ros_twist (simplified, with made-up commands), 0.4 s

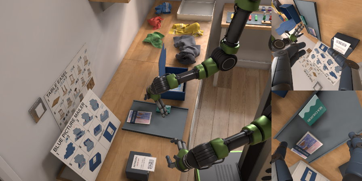R 513 -159 102, -1 0 -100, -64 77 1, 126, tips 0 -88 137, 12 87 139, -12 87 139. L 441 202 204, 37 -76 -53, 44 64 -63, 59, tips 0 38 146, 12 -38 147, -12 -38 146. Base. Camera 489 844 1221, 9 -71 -70, -99 -3 -10

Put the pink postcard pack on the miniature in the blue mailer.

right_twist: {linear: {x: 0.172, y: 0.013, z: 0.003}, angular: {x: 0.00, y: -0.01, z: 1.25}}
right_gripper: {position: 0.126}
right_thumb: {thumb_x: 0.000, thumb_y: 0.000, thumb_z: 0.000}
right_index: {index_x: 0.000, index_y: 0.000, index_z: 0.000}
right_middle: {middle_x: 0.000, middle_y: 0.000, middle_z: 0.000}
left_twist: {linear: {x: 0.000, y: 0.000, z: 0.000}, angular: {x: 0.00, y: 0.00, z: 0.00}}
left_gripper: {position: 0.059}
left_thumb: {thumb_x: 0.000, thumb_y: 0.000, thumb_z: 0.000}
left_index: {index_x: 0.000, index_y: 0.000, index_z: 0.000}
left_middle: {middle_x: 0.000, middle_y: 0.000, middle_z: 0.000}
cmd_vel: {linear: {x: 0.000, y: 0.000}, angular: {z: 0.000}}
